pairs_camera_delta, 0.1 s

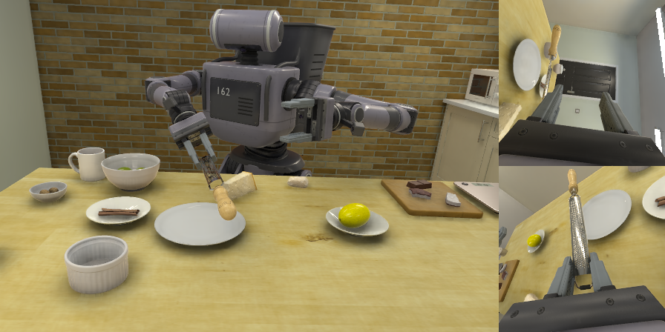R -107 -17 880, 42 75 -51, -89 44 -10, 30. L 85 -94 786, -78 17 -61, 2 -96 -29, 64. Camera 362, 5 -95 -32

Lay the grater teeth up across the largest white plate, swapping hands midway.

R: position x=-9 y=+11 z=-4 rotation rx=-2.9 ry=-2.5 rz=+8.5 grip=-10 | L: position x=+0 y=+0 z=+0 rotation rx=-0.1 ry=+0.0 rz=+0.0
